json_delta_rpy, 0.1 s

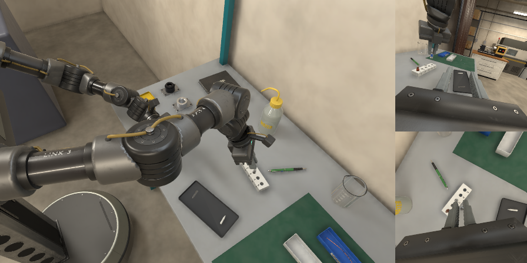R 715 -430 113, 29 -31 -90, -73 -68 0, 11. L 539 -255 135, 18 -98 0, -98 -18 0, 40. Camera 342 -683 822, 33 51 -80, 85 -53 1

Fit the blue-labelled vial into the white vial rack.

{"right": {"position": {"x": 6.8, "y": -5.3, "z": -10.6}, "rotation": {"roll": 0.0, "pitch": 0.0, "yaw": -1.7}, "grip": 0.08}}
